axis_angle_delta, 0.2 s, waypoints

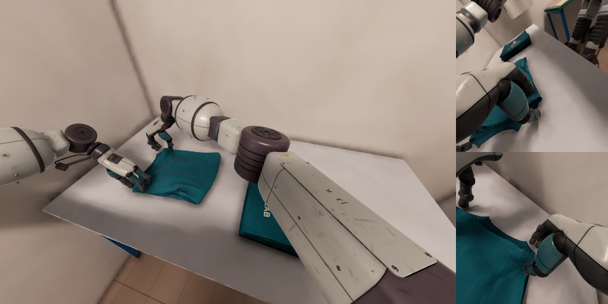R 763 429 40, 0 -5 -100, 5 100 -5, 53, tips 21 21 153, 30 95 154, 6 94 155. L 537 444 25, -1 -12 -99, 6 99 -12, 46, tips 21 -25 153, 30 -92 155, 6 -91 155. Base. Head 9 43. Camera 229 12 558, 72 11 -68, 15 -99 0

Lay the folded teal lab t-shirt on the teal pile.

right position: 0.0 0.1 -1.0; rotation: 0.85 -0.49 -0.19 0.1; gripper: 5.3; thumb: 0.0 0.0 0.0; index: 0.0 0.0 0.0; middle: 0.0 0.0 0.0
left position: 0.0 0.0 -0.3; rotation: 0.14 0.79 -0.59 0.2; gripper: 4.9; thumb: -0.1 0.2 0.0; index: 0.0 0.0 0.0; middle: -0.1 -0.1 0.1
base: 0.0 0.0 0.0
head: -0.1 0.1
